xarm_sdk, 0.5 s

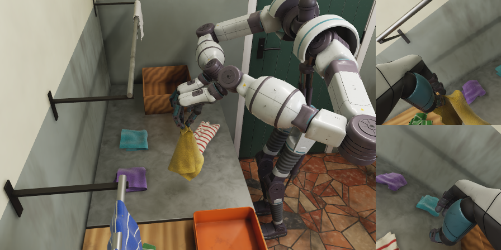R 570 18 1009, 22 0 -98, 98 0 22, 44, tips 21 26 153, 30 90 155, 6 90 155. L 591 368 1180, 25 1 -97, -97 -1 -25, 0, tips 23 -44 154, 34 -63 155, 6 -63 154. Base. Camera 666 1351 1913, -7 -79 -60, -100 10 -1
right.set_servo_cartesian([570.2, 17.6, 1008.7, 167.6, -0.1, 89.9])
right.set_gripper_position(317)
right.move_thumb(21.1, 25.5, 153.5)
right.move_index(29.9, 90.3, 154.5)
right.move_middle(5.7, 90.2, 154.9)
left.set_servo_cartesian([591.5, 368.2, 1180.0, -165.4, 0.1, -89.2])
left.set_gripper_position(0)
left.move_thumb(22.9, -43.6, 153.9)
left.move_index(33.6, -63.2, 155.3)
left.move_middle(6.2, -63.2, 153.7)
base.move(0.0, 0.0, 0.0)

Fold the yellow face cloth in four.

right.set_gripper_position(315)
right.move_thumb(21.7, 25.0, 153.5)
right.move_middle(5.8, 90.3, 154.8)
left.set_servo_cartesian([591.4, 368.2, 1180.1, -165.5, 0.0, -89.1])
left.move_thumb(23.8, -71.3, 143.5)
left.move_index(28.9, -44.5, 147.2)
left.move_middle(6.6, -56.3, 150.1)
base.move(0.1, 0.0, 0.0)
